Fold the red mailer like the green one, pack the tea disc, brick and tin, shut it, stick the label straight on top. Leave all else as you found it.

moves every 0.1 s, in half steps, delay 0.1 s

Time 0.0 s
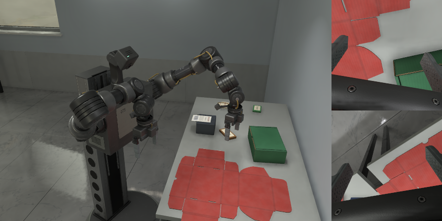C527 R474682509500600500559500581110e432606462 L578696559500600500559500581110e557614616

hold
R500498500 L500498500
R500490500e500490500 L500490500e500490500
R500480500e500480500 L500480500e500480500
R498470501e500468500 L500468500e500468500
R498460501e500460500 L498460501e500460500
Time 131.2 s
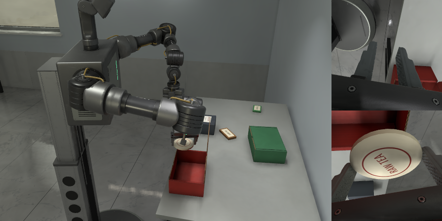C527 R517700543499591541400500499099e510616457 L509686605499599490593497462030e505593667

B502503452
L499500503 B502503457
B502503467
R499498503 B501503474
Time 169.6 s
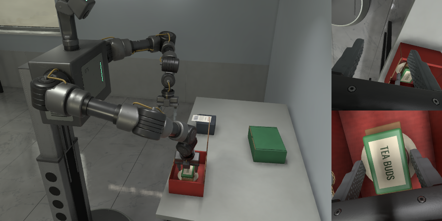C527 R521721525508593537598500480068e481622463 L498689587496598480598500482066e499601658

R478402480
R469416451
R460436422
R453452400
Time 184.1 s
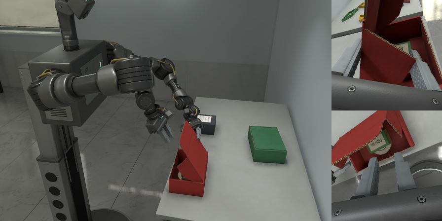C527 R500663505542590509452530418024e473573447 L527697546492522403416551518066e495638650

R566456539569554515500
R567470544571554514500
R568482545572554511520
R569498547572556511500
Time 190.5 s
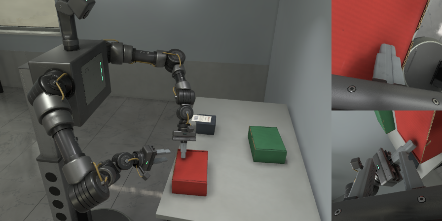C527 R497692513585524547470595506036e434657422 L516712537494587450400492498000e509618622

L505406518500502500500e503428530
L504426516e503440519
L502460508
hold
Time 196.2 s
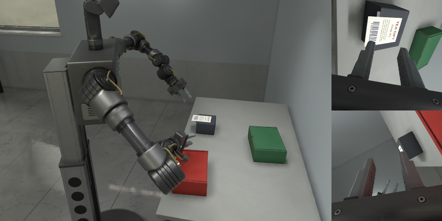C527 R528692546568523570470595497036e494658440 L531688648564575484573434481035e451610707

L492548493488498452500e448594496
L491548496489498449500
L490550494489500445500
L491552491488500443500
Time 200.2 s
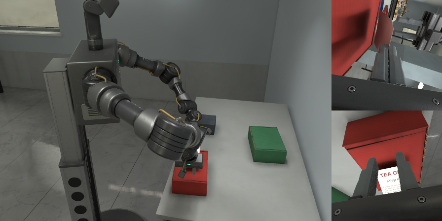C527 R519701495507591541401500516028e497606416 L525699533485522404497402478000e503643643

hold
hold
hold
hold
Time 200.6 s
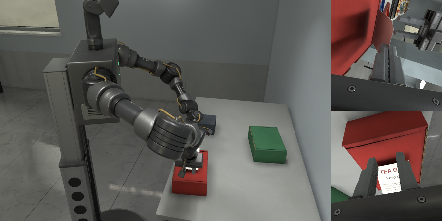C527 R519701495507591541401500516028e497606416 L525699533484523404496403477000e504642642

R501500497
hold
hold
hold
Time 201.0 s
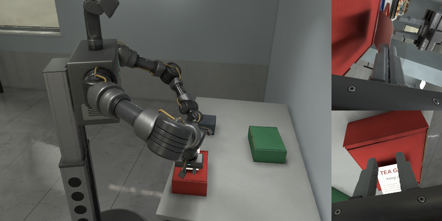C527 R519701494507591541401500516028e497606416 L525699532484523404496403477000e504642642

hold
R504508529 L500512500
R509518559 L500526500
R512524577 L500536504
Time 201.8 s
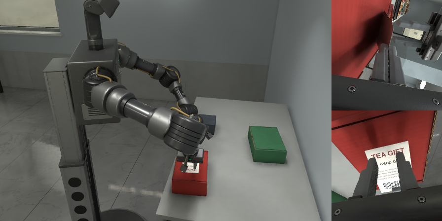C527 R522706511507591541401500516028e509611430 L526706533484523404496403477000e502647640

R504532520 L499510503
R501534502
R499532498
R499522498
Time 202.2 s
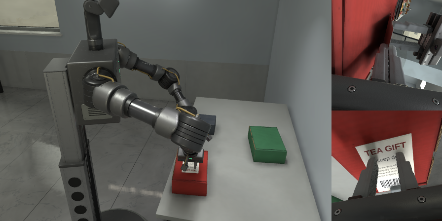C527 R523713517507591541401500516028e513617436 L526709534484523404496403477000e501649639

hold
hold
L502500504498500501516
hold
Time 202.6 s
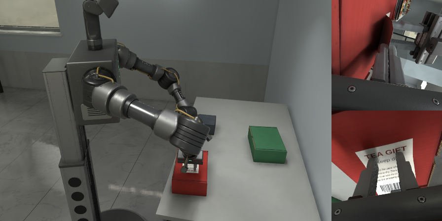C527 R523714517508591541401501516028e513617436 L525709534485523404496403477000e501649639

hold
L501500502
L502500504
L506492524
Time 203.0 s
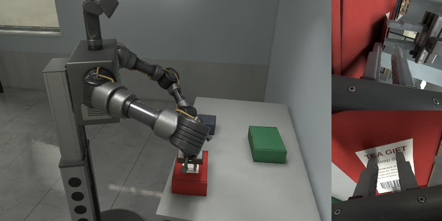C527 R523714517508591541401501516028e513617436 L525709534485522404496403478016e501649639

L509482547
L512468564e505460552
R500508500 L513454570e504450559
R500496504 L513436575e501438570
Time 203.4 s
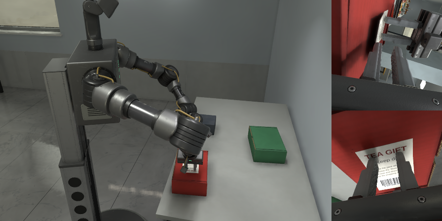C527 R523714517508591541401501516028e513617436 L526705541485523404496403478016e501646645

R501482515 L515420578e494434578
R507480542 L515412583
R509490563 L510416578
R506512554 L506444554
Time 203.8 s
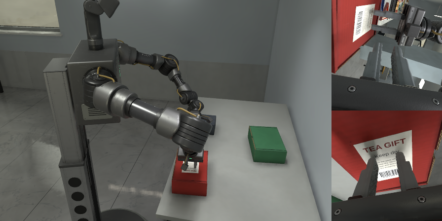C527 R524711522507591541401500516028e516616442 L530689558485523404496403478016e500630663

R503526526 L503476523
R501524502
R502510495
R501496497
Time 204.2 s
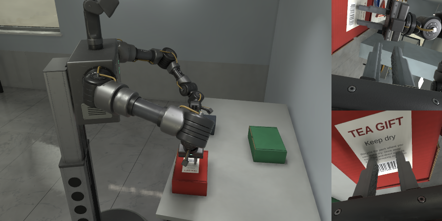C527 R525714528507591541401501516028e518618445 L530684563485522404496403478016e499627666

R502484508e511478512
R507480539
R509490563
R505512552
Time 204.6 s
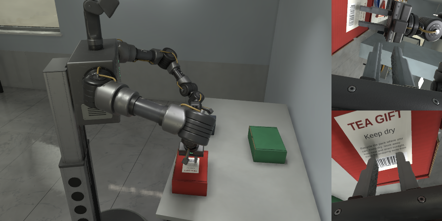C527 R525711530507591541401500516028e520616448 L530684563485522404496403478016e499627665

R503528526 L498500501
R501524502
R500506496500500500532
R498480488
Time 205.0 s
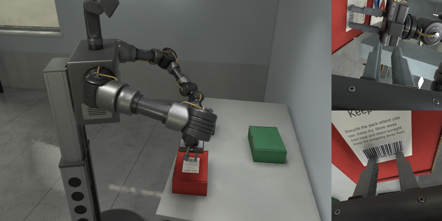C527 R526714537507591541401501516028e522619455 L530684563485522404496403478016e499627665

R496450475
R493434445e483444439
R485438408e462446409
R479448382e442450384
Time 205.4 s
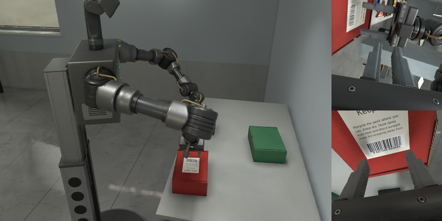C527 R526706532507591540401500516060e521613449 L531685563485522404496403478016e499627666

R477452369e423456373
R480454365e409460377
R478456366e396466379 L500502500500500500540
R478454366e384468390 L501500502500500500540
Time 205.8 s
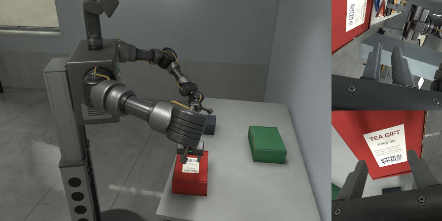C527 R522697508507591541401501516060e507604426 L530684563485522404496403478016e499627665

R477456374e382474402 L498498501500500500540
R485472417 L498498501500500500540
R494490463 L500500500500500500529
hold
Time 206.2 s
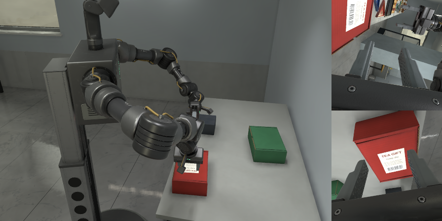C527 R518689485507591541401501517060e486599408 L530684563485522404496403478045e499627666

L504502503
hold
hold
hold
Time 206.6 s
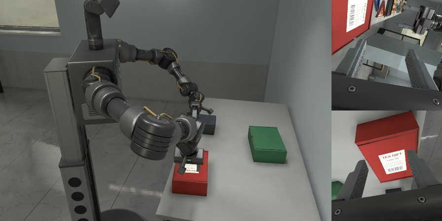C527 R518689485507591540401500516060e485599408 L530684563485522404496403478060e499627666

hold
hold
R502498504
hold
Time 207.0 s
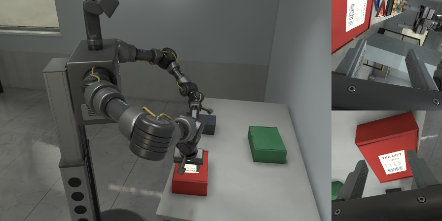C527 R518689485507591540401500516060e485599408 L530684563485522404496403478060e499627665

hold
hold
hold
hold
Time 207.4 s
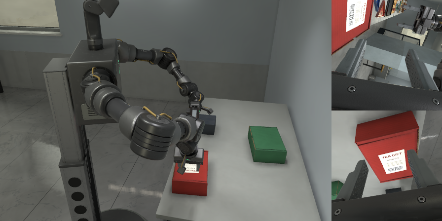C527 R518688485507591540401500516060e486599408 L530684563485522404496403478060e499627665

hold
hold
hold
hold
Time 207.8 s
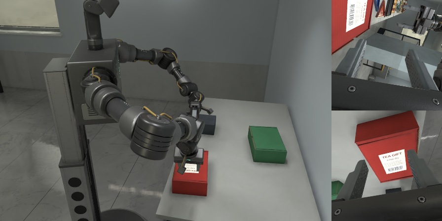C527 R518688485507591540401500516060e486599408 L530684563485522404496403478060e499627665

hold
hold
hold
hold
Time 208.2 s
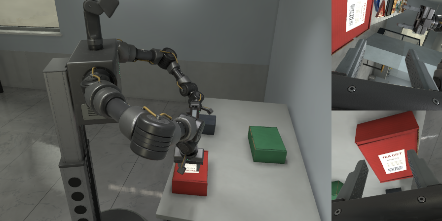C527 R518688485507591540401500516060e486599408 L530684563485522404496403478060e499627665

done
